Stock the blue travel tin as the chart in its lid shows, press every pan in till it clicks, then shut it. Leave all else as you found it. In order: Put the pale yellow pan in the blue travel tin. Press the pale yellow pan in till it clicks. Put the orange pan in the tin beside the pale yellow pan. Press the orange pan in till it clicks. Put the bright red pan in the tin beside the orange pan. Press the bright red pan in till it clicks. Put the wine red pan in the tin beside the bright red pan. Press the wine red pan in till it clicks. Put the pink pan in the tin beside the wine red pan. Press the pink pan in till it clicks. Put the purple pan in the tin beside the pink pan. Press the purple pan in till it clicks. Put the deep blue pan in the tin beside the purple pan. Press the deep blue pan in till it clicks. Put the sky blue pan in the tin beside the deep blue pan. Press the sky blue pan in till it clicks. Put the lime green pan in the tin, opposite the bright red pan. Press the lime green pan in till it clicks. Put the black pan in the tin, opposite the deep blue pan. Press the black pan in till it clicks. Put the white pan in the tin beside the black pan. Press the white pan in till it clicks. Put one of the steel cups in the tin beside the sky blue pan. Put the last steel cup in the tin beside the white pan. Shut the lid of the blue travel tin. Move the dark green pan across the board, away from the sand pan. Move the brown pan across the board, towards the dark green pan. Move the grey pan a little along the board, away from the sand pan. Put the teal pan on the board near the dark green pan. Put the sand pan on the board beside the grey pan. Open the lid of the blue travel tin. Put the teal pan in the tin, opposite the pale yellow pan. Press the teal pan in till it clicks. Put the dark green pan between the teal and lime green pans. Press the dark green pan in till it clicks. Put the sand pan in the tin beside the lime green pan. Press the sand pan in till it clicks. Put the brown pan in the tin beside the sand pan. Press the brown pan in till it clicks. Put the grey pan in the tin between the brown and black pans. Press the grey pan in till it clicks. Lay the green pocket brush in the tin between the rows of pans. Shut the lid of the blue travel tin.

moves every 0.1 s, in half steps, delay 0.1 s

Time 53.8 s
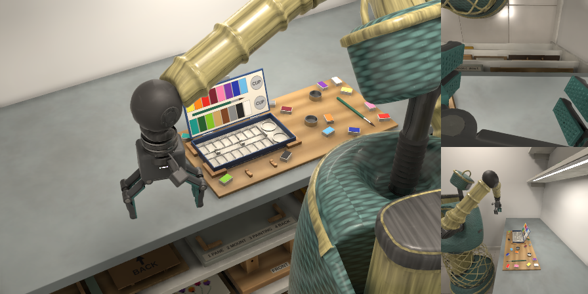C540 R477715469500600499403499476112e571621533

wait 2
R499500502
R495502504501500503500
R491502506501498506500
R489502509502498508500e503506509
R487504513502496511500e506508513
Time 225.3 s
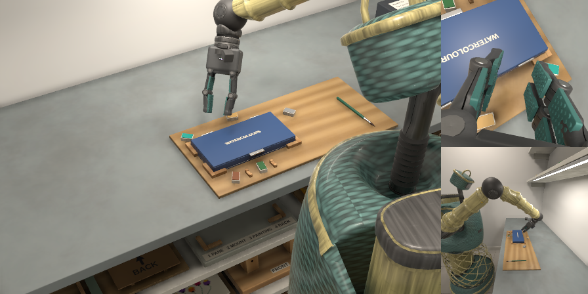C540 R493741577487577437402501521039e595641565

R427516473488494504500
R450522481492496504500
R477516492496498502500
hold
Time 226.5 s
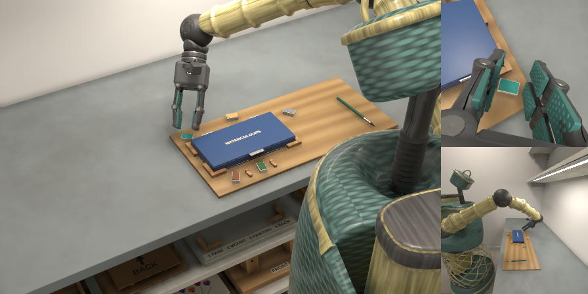C540 R482749573488572431401500517034e584652567

R500516500
R501510498
R500506500
hold
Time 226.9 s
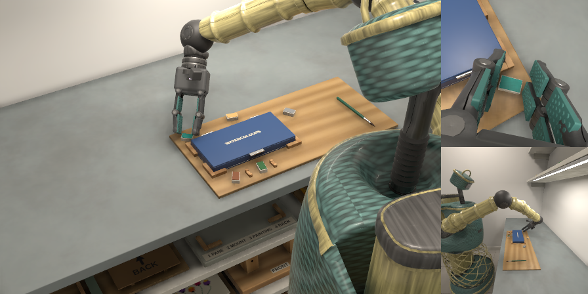C540 R482752573488572431402500517034e584653568

hold
R501500498500500500486
hold
hold
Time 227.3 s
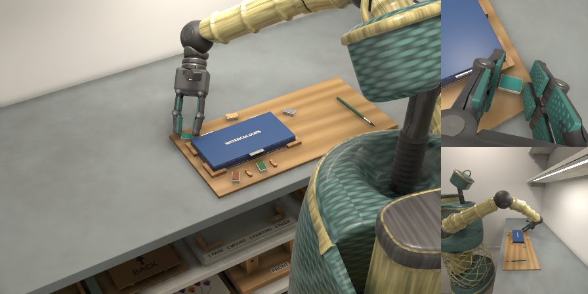C540 R482752573488572431402500517029e584653568

hold
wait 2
R498492499
R498484499
R500470500
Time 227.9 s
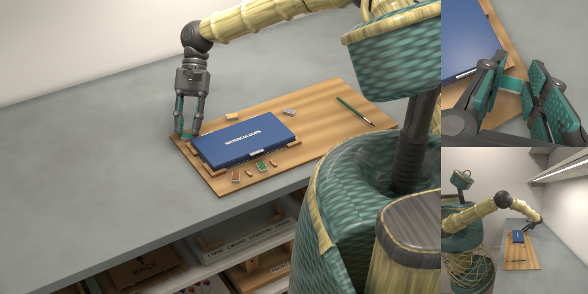C540 R482750573488572431402500517029e584652567

R507458497
R531458489500504500500e542462494
R559466479500506500500e568452495
R584480471500510500500e587448495
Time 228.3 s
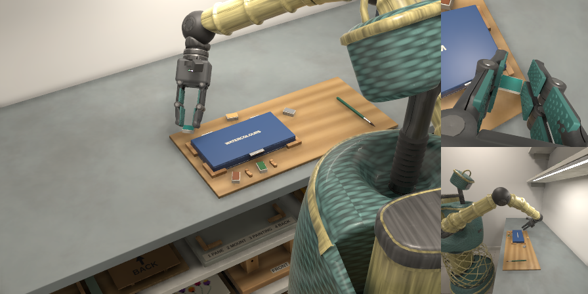C540 R486743571487572432402500519029e592644566

R597490466500512500500e596446492
R604496463500512500500
R605498464500512500500
R604498463498514499500
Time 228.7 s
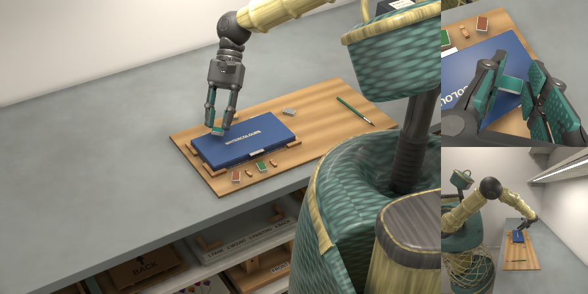C540 R507741563480572434404499528029e614633563

R604500463498514499500
R604502463500512500500
R602506465500512500500e598476476
R593518468499510497500e583488483
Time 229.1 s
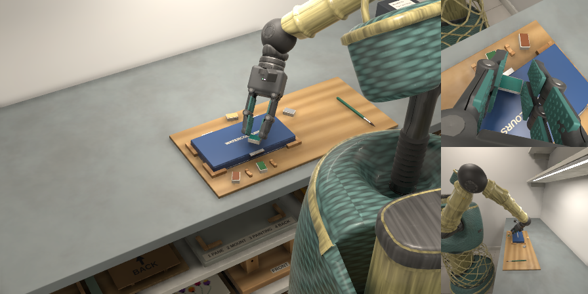C540 R532742554472572436408499539029e636626558

R575532473499508497500
R543542485
R516544494
R503534499
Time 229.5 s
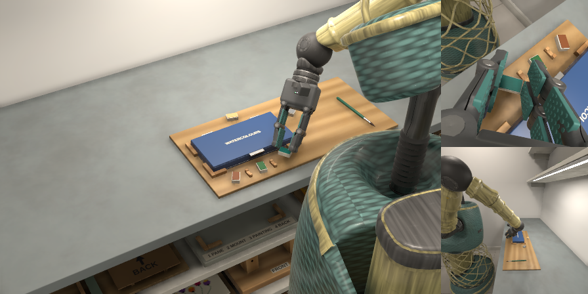C540 R543749550470572437410500543029e644627559

R499518502
hold
hold
R500502500500500500510
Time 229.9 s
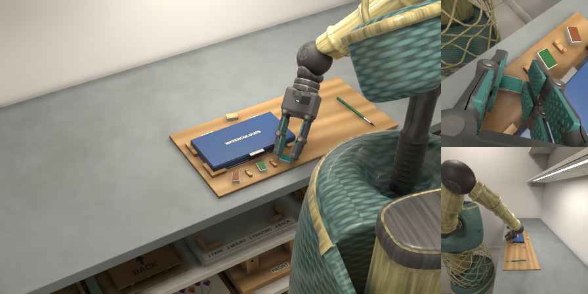C540 R543752551471572437409500542029e643628560

R500502500500500500507
hold
R498498499
hold
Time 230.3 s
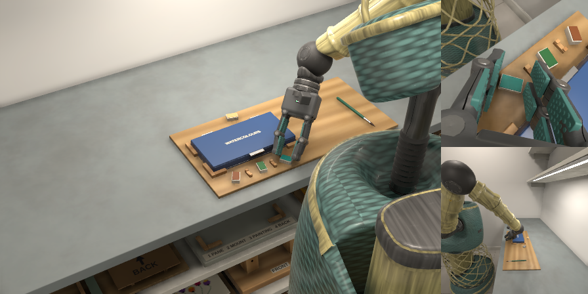C540 R543752551471572437409500542036e643628560

hold
R500500500
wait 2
R500494500
R500484500
R498470499
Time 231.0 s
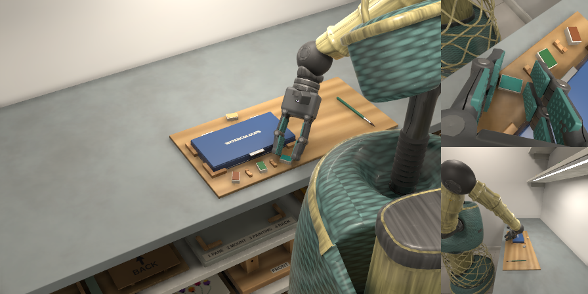C540 R543751551471572437409500542036e643628559

R496460502502502501500
R483460518504510498500
R470466535508518496500
R459478547511526495500
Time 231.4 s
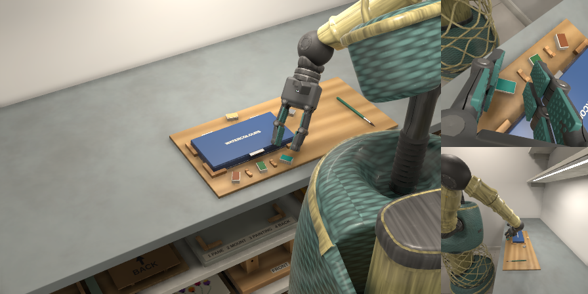C540 R541743553468573440412500547036e643622554

R455490554512530493503
R456496555513532492500e457476479
R457500551512534489500e452474475
R459500547512534489500
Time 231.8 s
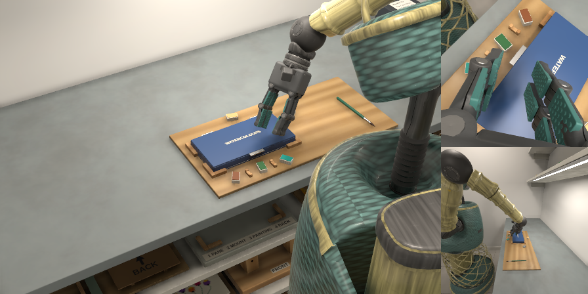C540 R531741565461580454424500565039e634616549

R461500548512534489500
R461500548512534489500
R461500548510534488500
R460500546509534487500
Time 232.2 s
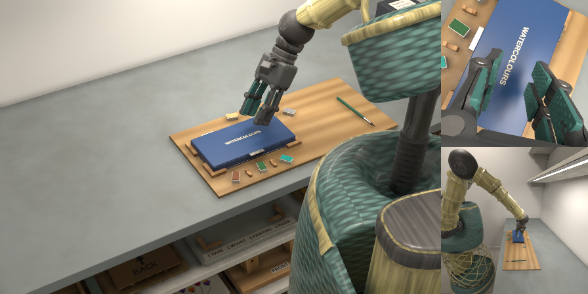C540 R523741575459587471443500582039e619611542

R458502549509534487500
R456506552509534487500
R455510554509532487500
R462518547505526489500
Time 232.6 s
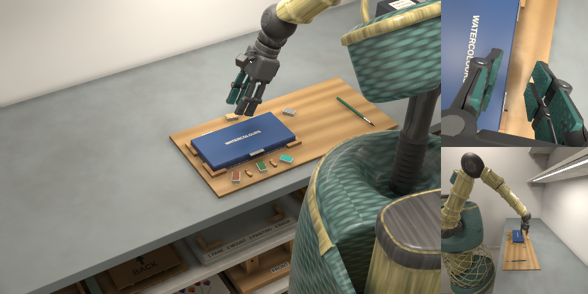C540 R513742586463592486465500594039e598609534

R471524533503518492500
R486520517502510497500
hold
hold
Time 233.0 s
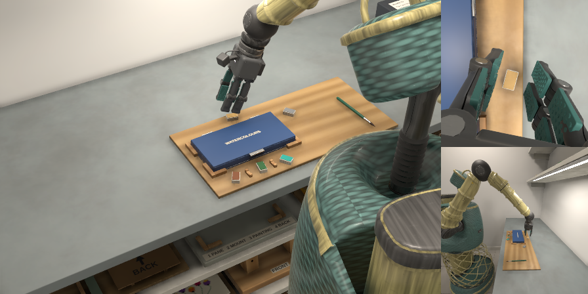C540 R508746592467594492477501597039e589612533

R500498500
R499502502500500500488
R498514499
R497526498500498500500
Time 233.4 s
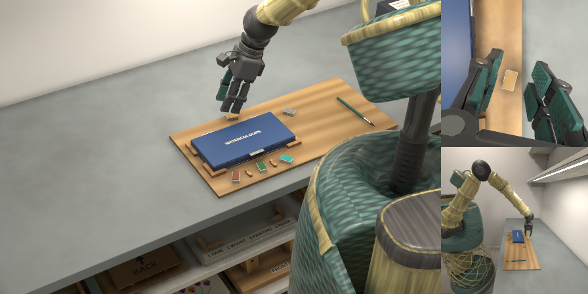C540 R508746593466594492477500597027e589612534

R497530498
R498526499
R501516498
R500508500
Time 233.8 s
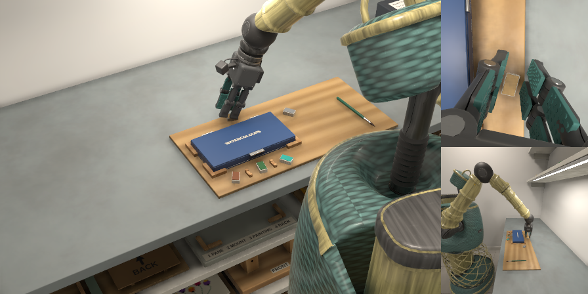C540 R508752592467594491476500597027e588615536

hold
R500500500
R500500500500500500483
hold
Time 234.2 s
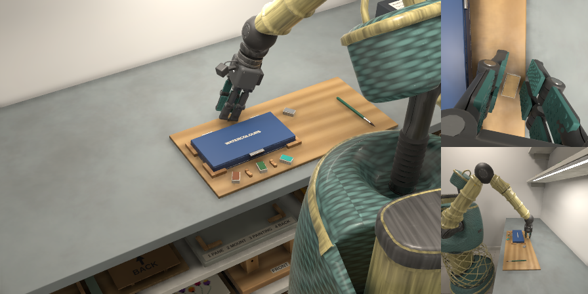C540 R508753592467594492476500597027e588615537

hold
hold
hold
hold
R500492500
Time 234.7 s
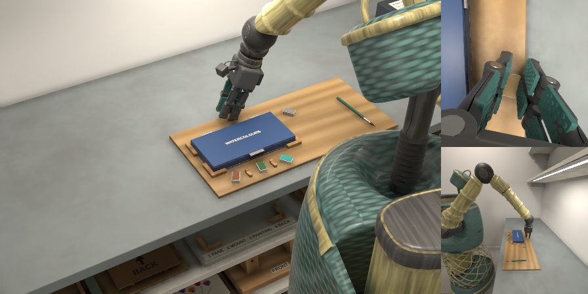C540 R508753592467594492476500597018e588615537

R501484498e506492494
R501470498e510486488
R503460499e511482483
R514462497500492500500e522482488
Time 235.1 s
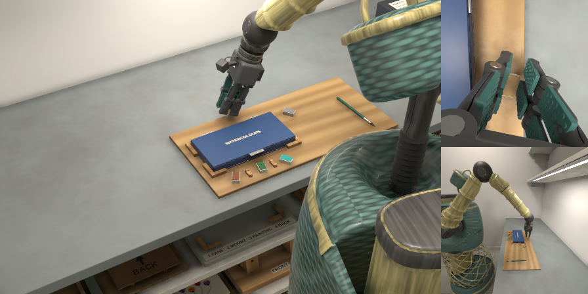C540 R508747592466594492476500597018e590612534

R526468493500482500500e534486499
R539478492500474500500e545490508
R547486490498468499500e552496515
R548494489499466497500e552500520
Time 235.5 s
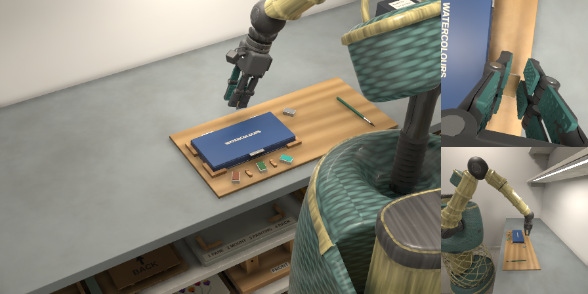C540 R516742590468594486459500591018e599609535

R547496490499464497500e547502519
R544498491498464499500e543504519
R543498490498464499500e540506519
R542500492500464500500e537504517
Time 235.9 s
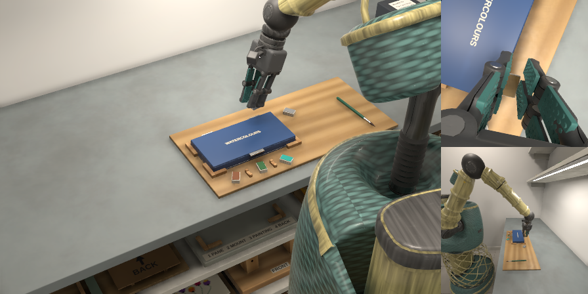C540 R526742588474594478436500577018e609610539

R542500492500464500500e535504516
R540500490498464499500e533506515
R540500490498464499500e532508514
R542500492501464498500e533506512
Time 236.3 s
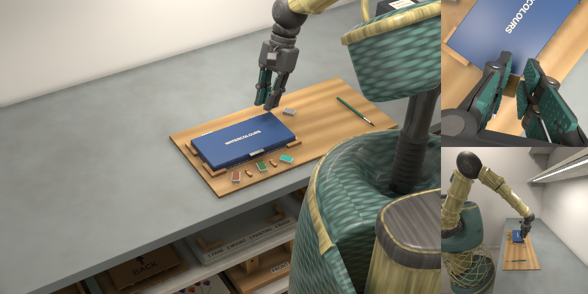C540 R536742586481594471416500554018e617611543

R542500492501464498500e531506511
R543504490498464499500e528506512
R544506491498464499500e527508510
R543510493500468500500e525506509
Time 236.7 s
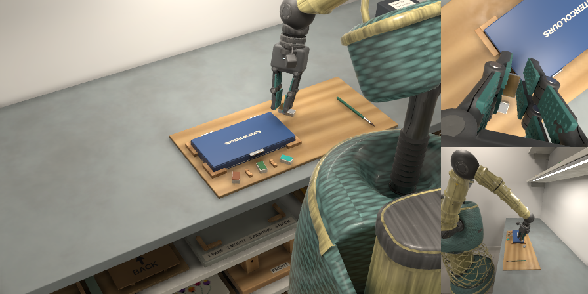C540 R545742584490594467404500529018e624613545

R540512490500470500500e522506510
R534520492499472497500e516510513
R528530494499476497500
R517538497500486500500
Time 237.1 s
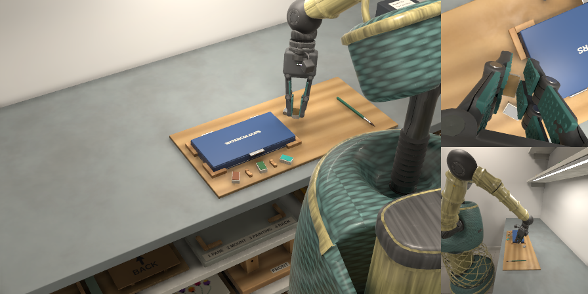C540 R552747583496594466401500512018e628615548

R507540497500494500500
R501528498
R498516499
hold
